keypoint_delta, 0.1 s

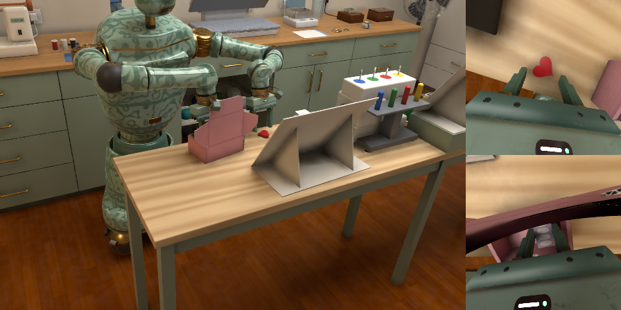R -48 687 1241, 9 99 -13, -79 -1 -61, 35. L 149 721 1402, 12 98 -17, -81 0 -59, 65. Base. Camera 1515, 3 52 85, 100 -5 0

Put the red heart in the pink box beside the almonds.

R501535500496499498504500503 L500517500503499503495499497 B500500500
